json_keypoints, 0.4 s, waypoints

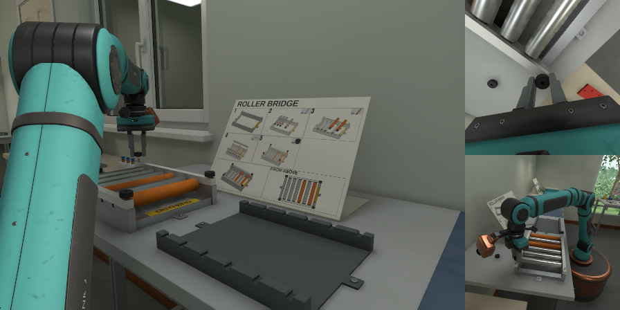R 786 457 96, 0 0 -100, -53 85 -1, 25. Camera 14 -207 248, 91 39 -16, 39 -92 -1
{"arm": {"points": [786.0, 458.0, 215.7, 798.4, 438.3, 95.8, 774.4, 476.4, 95.6]}}

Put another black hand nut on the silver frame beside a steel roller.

{"arm": {"points": [785.5, 457.8, 206.4, 791.3, 448.9, 86.4, 780.7, 465.8, 86.3]}}
